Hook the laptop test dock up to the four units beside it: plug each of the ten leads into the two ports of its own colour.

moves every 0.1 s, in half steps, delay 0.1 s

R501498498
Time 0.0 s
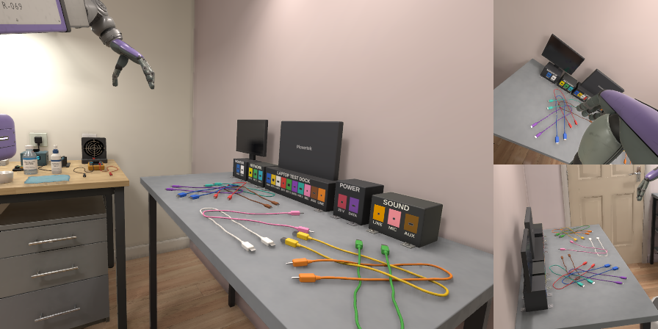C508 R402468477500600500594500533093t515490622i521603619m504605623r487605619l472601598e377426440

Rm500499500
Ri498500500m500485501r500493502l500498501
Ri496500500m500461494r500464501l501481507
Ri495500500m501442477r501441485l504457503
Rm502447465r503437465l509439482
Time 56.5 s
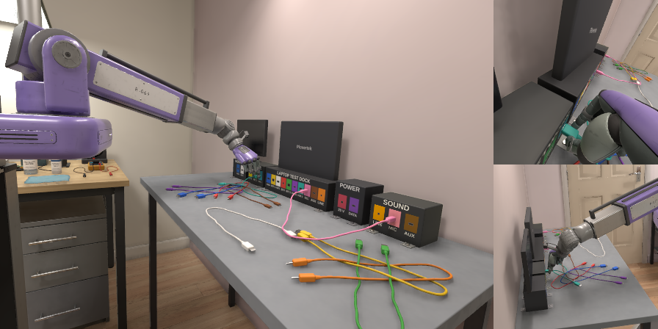C508 R511548514530593521558499418000t514538621i516565623m507533570r492529564l483531557e462497505

R498498496t500499500i500499500r500500501l501500500
R499498497i500501500r500500499l500500499
Rr500500499l499500500
R501498498t500500499i500501500r500500499l500500501
R501496498t500499500i500501500l500500501
R496486495i500502500
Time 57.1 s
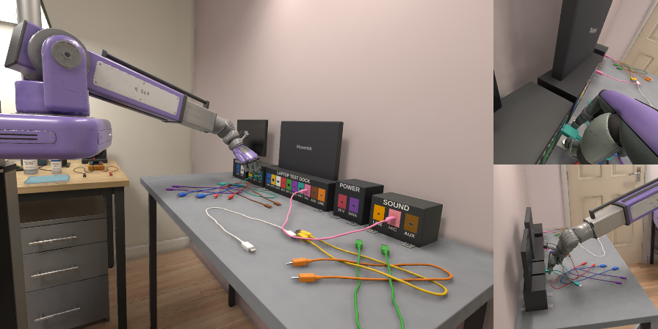C508 R511548514530593520558499418000t514536622i516566623m507533570r492529564l482531556e462497505

R489466491t500499500
R477456476500506500500i500501500
R464458456499512502500t500497500m500500505r500500503l500501504
R465470443500522504500t501496500m500501505r499501509l500500508
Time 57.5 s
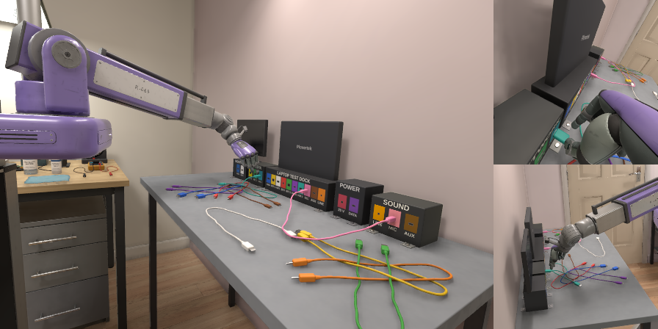C508 R508542511530593519556499417000t514535622i516567623m507533570r492529564l482531557e460492504

R485482441500530504500t501496500i499499500m500502511l500501510
R503494446500536504500m500501506r499501505l500500505
R513500449499540506500i499498500m500500508r500501503l500501502
R516502451499540506500i500498500m499501506r500501503l500501502
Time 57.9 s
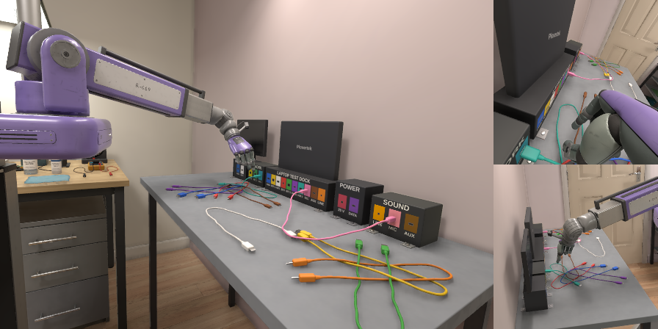C508 R506539500531594513537501407005t515531622i515567623m507534579r492530573l482531565e460488499

R518502452500540504500m499502506
R518502452500538504500m499503504r500501504l500501505
R518500452501538506500
R518502452501538506500
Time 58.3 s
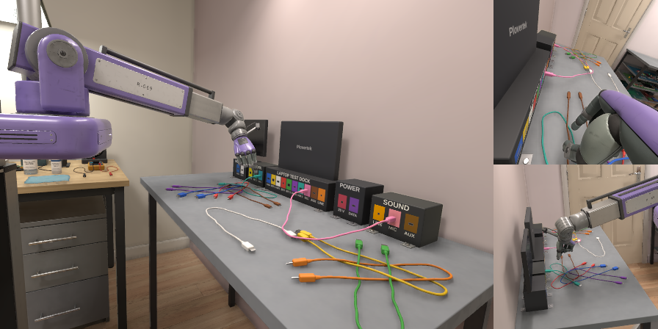C508 R509540490530595505510502401005t515531622i515565623m506536586r492531577l482532568e469488497

R518502452501538506500
R517504454501538506500
R518506452502538504500
R518510452502538504500
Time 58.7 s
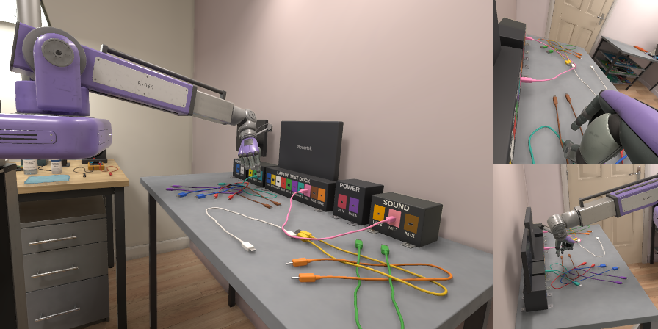C508 R513541481527596498483503401005t515531622i515565623m506537586r492531578l482532570e480488494

R518512452502538504500
R518514452502538504500
R519516451502538504500
R518518452502536504500
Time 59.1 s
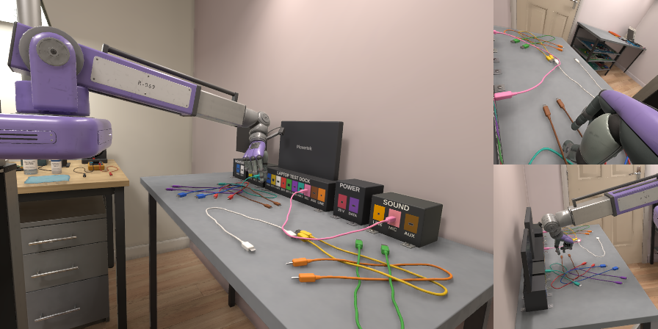C508 R516544471523597493457504410005t515531622i515565623m506537586r492531578l482532570e492490487

R515520457502534504500
R511518464503528502500
R508512472503520502500
R504506482502512501500
